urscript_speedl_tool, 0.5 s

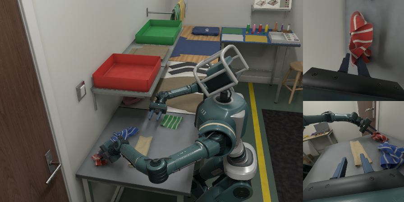R -10 986 1451, -31 23 -92, -95 1 32, 40. L -304 1044 1178, -64 67 38, 57 74 -35, 23. Base. Camera 1095, -1 51 86, 100 3 0

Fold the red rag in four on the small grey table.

speedl(in_tool([0.000, 0.000, 0.000, 0.00, 0.00, 0.00]), a=5) # right
rq_move(162) # right
speedl(in_tool([-0.002, -0.002, 0.005, 0.00, 0.00, 0.00]), a=5) # left
rq_move(209) # left
set_base([0.000, 0.000, 0.000])
